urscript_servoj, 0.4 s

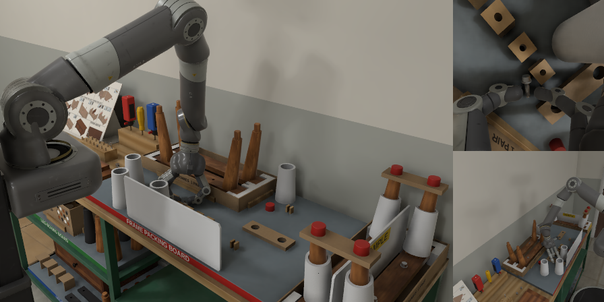R joints 12 60 30 105 -57 48 -109, 500 99 811, -21 -6 -98, -79 60 13, 17, tips 0 -21 157, 30 125 157, 0 19 160, -30 123 158. Torso joints 857. Base. Camera -206 -923 1515, 60 70 -39, 75 -66 0
servoj([0.2009, 1.0454, 0.5211, 1.8407, -0.9973, 0.8398, -1.9037])
rq_move(226)
set_thumb([0.000, -0.021, 0.157])
set_index([0.030, 0.125, 0.157])
set_middle([0.000, 0.019, 0.160])
set_ring([-0.030, 0.123, 0.158])
set_torso([0.857])
set_base([0.000, 0.000, 0.0000])

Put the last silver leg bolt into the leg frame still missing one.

servoj([0.2009, 1.0484, 0.5217, 1.8383, -0.9962, 0.8420, -1.9070])
rq_move(250)
set_thumb([0.000, -0.015, 0.158])
set_index([0.030, 0.124, 0.157])
set_middle([0.000, 0.011, 0.160])
set_ring([-0.030, 0.125, 0.157])
set_base([0.000, 0.000, -0.0001])
